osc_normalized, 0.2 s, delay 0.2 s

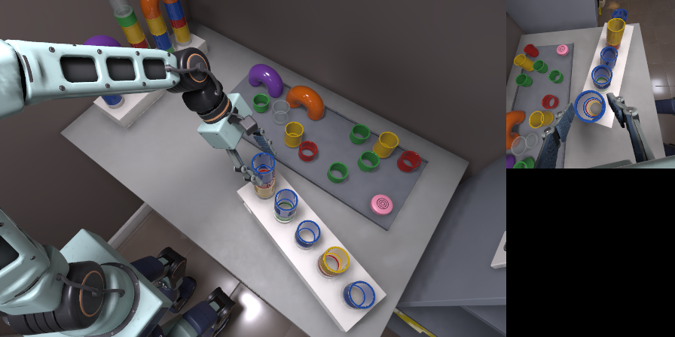R 459 -100 214, 11 -47 -88, -97 -23 0, 70. Base. Camera 223 -290 827, 32 29 -90, 60 -80 -5

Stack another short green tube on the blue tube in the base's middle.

[-0.011, 0.197, 0.061, 0.000, 0.000, 0.000, -0.02, 0.000, 0.000, 0.000]
